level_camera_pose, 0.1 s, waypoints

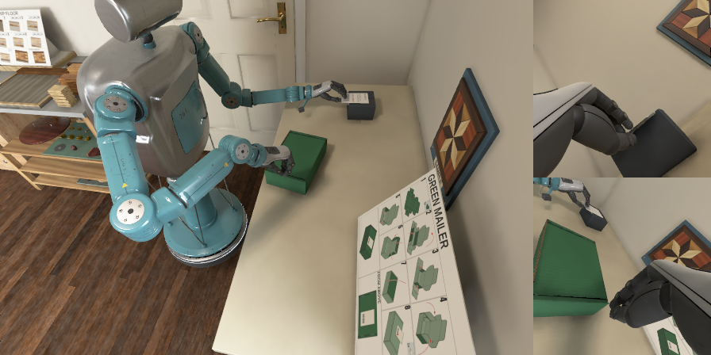R -13 665 614, 15 99 7, 89 -17 43, 0, tips 15 41 124, 22 51 126, 4 49 125. L 267 742 1107, 86 50 -13, -49 87 8, 6, tips 15 -35 125, 21 -56 126, 4 -56 126. Base. Camera 1561, -7 74 66, 100 10 0
R497666404515599507589483543000t500500500i500500500m500500500 L567686527586550487451587508006t500500500i500500500m500500500 B500500500

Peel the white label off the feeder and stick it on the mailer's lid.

R497666404515599508589483542000t500504499i500498499m500499499 L567685527586550487451587508000t500495500i500506500m500504500
